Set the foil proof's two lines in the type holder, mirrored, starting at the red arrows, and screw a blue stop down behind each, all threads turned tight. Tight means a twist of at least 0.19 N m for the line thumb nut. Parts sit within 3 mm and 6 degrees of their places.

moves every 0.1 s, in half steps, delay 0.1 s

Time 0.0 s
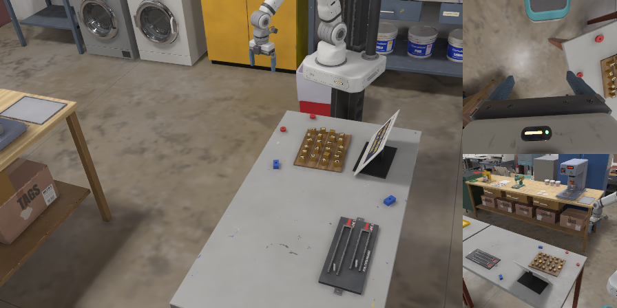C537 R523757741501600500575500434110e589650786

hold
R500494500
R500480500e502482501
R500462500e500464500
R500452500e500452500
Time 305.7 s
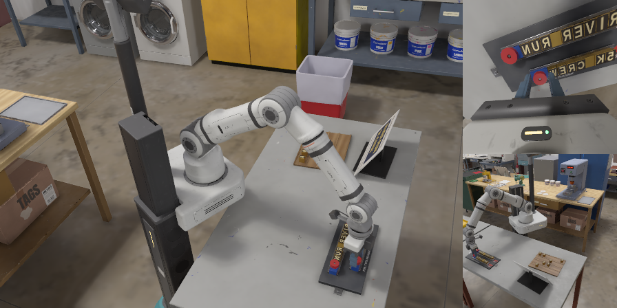C537 R578802489501600501553499585035e525678530

R500500500498386499500
R497498501498386499500
R500498500498386499500
R500500500500388500500
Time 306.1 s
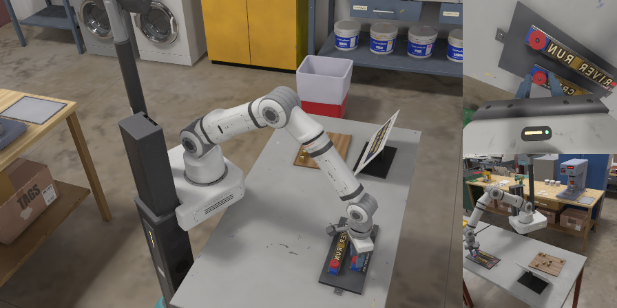C537 R578802489500600501474499597035e525678530

R500500500500388500500
R500500500498386499500
R500500500498386499500
R500500500498386499500
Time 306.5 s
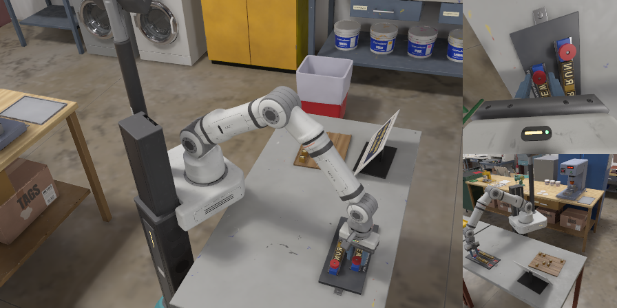C537 R578802489500600501413500549035e525678530

R500500500498386499500
R500500500500388500500
R500498500500404500500
R500500500500426500500
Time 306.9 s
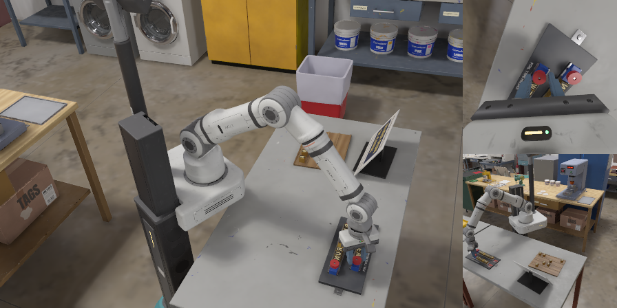C537 R578802489500600500405500470035e525678530

R500500500498458499500
R500500500500484500500
hold
R500500500500500500500
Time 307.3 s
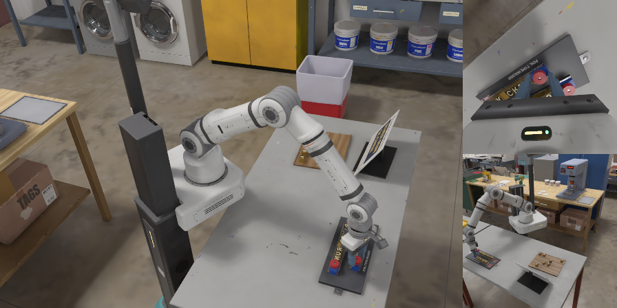C537 R578802489500600500421500439035e525678530

R500500500500500500483
hold
hold
hold
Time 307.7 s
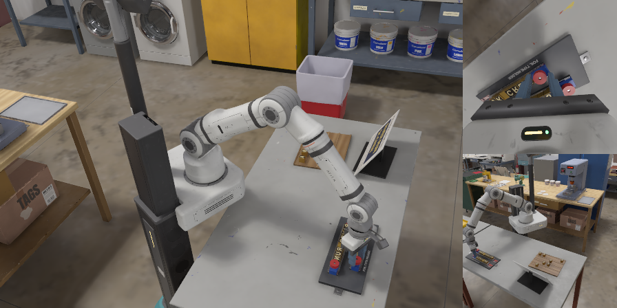C537 R578802489500600501421501439028e525678530

hold
hold
R500500500500504500500
R500500500500528500490
R500500500500556500500
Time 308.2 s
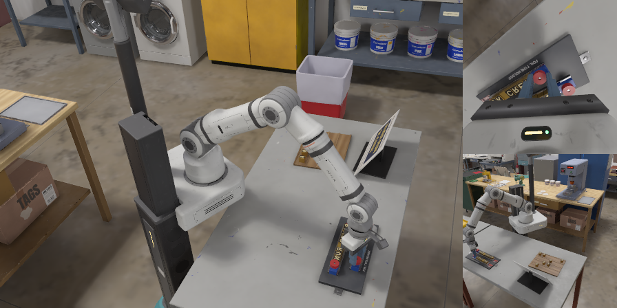C537 R578802489500600501420501441025e525678530

R500500500500586500500
R500500500500476500500
hold
hold
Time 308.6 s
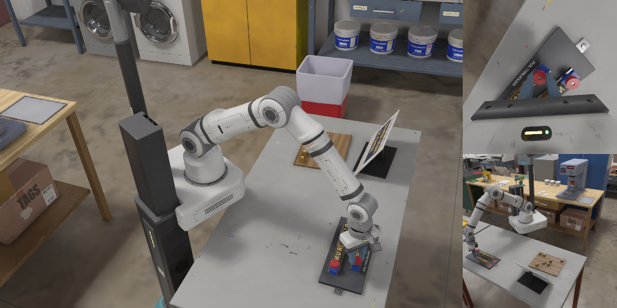C537 R578802489500600500412500452025e525678530

hold
hold
R500500500500508500500
R500500500500518500500
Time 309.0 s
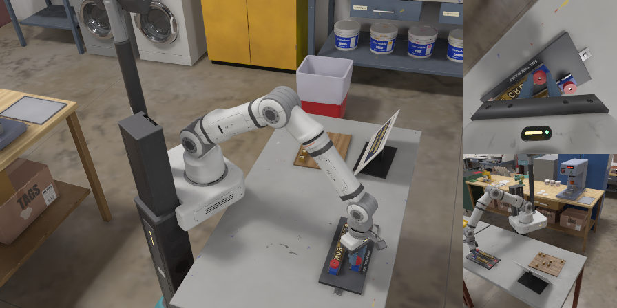C537 R578802489500600500416500445025e525678530

R500500500500524500500
R500500500500526500500
R500500500500518500500
hold
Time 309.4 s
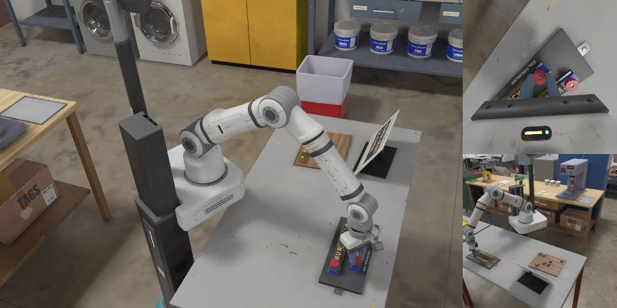C537 R578802489500600500409500458025e525678530

hold
R500500500500504500510
R500500500500502500509
hold
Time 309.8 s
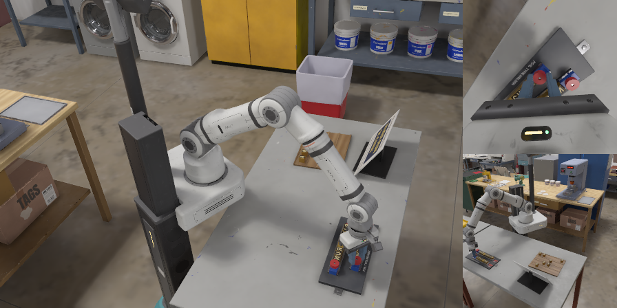C537 R578802489500600500409500459031e525678530

hold
R500498500
R500490500
R499478502500500500540
R496450513500502500540
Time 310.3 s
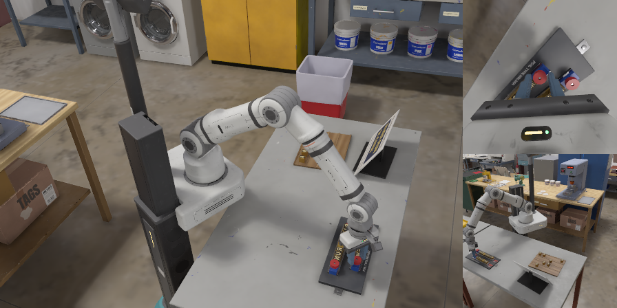C537 R578801489500600500409500459034e525678531

R492422529500502500540
R487400557500502500540
R485394577500502500540
R483398581500504500540
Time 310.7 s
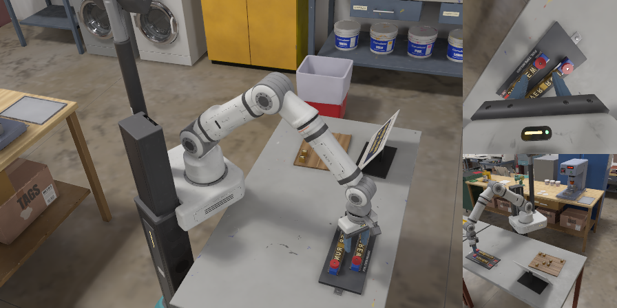C537 R577787495500600500408500461055e520667537

R485410571501504503540
R487436551501502503537
R495462528
R498484512
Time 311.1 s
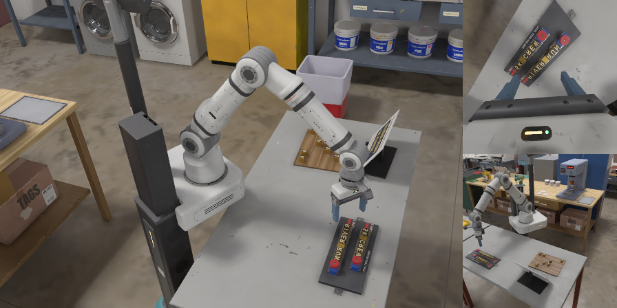C537 R574769510500600500407500463091e511654549

hold
R500500500
hold
hold
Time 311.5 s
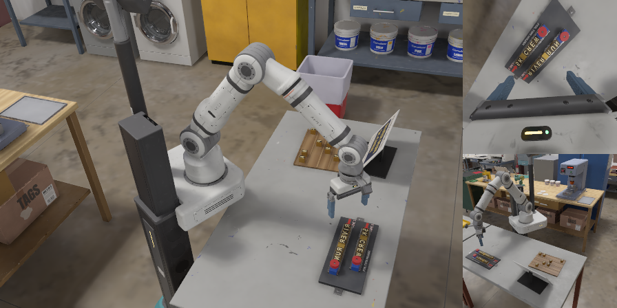C537 R574767511500600500407500462110e510653551

hold
hold
hold
hold
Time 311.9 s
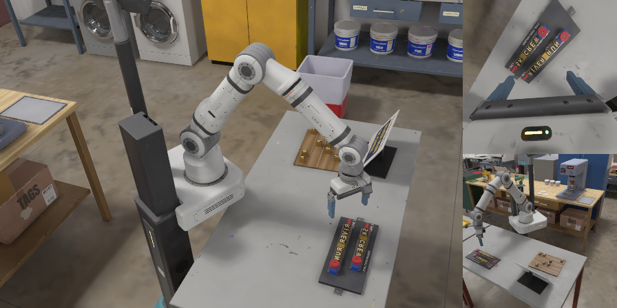C537 R574767511500600500407500462110e510653551

hold
hold
hold
hold
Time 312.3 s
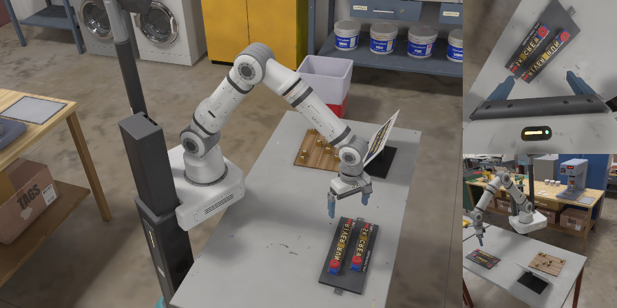C537 R574767511500600500407500462110e510653551

done
